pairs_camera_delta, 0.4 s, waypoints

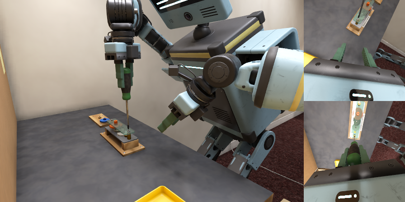R -84 -57 591, 2 97 25, 55 -22 80, 29. L 46 64 530, -52 64 57, 58 -22 78, 50. Base. Camera 322, -2 -97 -25

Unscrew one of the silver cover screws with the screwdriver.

R: position x=+1 y=+6 z=+0 rotation rx=+0.0 ry=-0.9 rz=-0.2 grip=-28 | L: position x=+0 y=+0 z=+0 | base forward=+0 left=+0 turn_left=+0.0
